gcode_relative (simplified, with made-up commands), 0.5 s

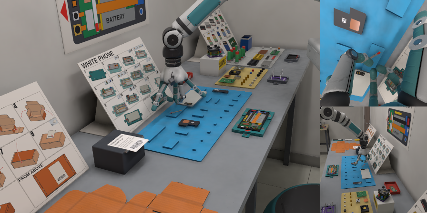R 685 120 56, 0 0 -100, 63 -78 0, 14, tips 0 -15 132, 113 -37 129, 9 12 133, -9 12 133, -112 -36 131. Base. Camera 519 1361 576, 16 -90 -39, -99 -15 -6

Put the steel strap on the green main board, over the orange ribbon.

G91 G1 X-2.0 Y-0.7 Z-34.4 A-0.5 B-0.1 C0.5 S13.7
